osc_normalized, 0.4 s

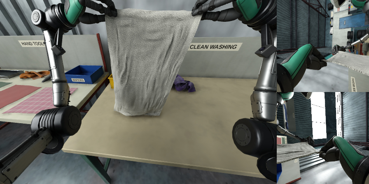R 545 -128 1280, 45 88 -17, -65 45 62, 0, tips 14 39 125, 19 51 126, 4 50 126, -13 47 122, -28 49 109. L 544 124 1284, 44 -88 -16, 66 44 -61, 0, tips 13 -35 126, 17 -51 125, 5 -49 126, -13 -47 121, -28 -49 109. Base. Head 6 24. Camera 181 9 1250, 81 9 -58, 10 -100 -2

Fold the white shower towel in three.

[-0.002, 0.001, 0.001, 0.000, 0.000, 0.000, 1.00, 0.000, 0.000, 0.000, 0.000, 0.000, 0.000, 0.000, 0.000, 0.000, 0.000, 0.000, 0.000, 0.000, 0.000, 0.000, 0.000, 0.000, 0.000, 0.000, 0.000, 0.000, 1.00, 0.000, 0.000, 0.000, 0.000, 0.000, 0.000, 0.000, 0.000, 0.000, 0.000, 0.000, 0.000, 0.000, 0.000, 0.000, 0.000, 0.000, 0.000, 0.000, 0.000]
